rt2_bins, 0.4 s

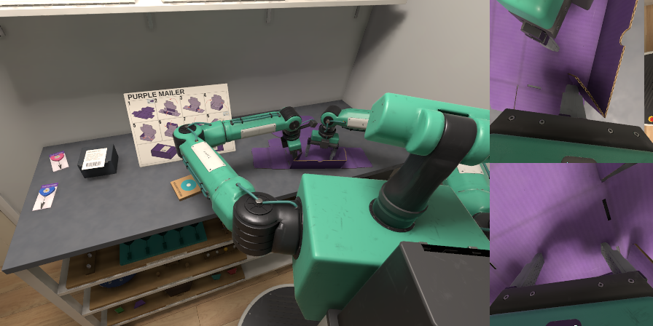R 639 -29 15, 0 0 -100, -11 -99 0, 100. L 582 92 53, 15 -27 -95, -98 -17 -11, 0. Base. Camera -259 272 747, 74 3 -67, 8 -100 4

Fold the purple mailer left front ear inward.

0 128 128 128 128 128 128 22 112 104 120 115 144 121 255 128 128 128
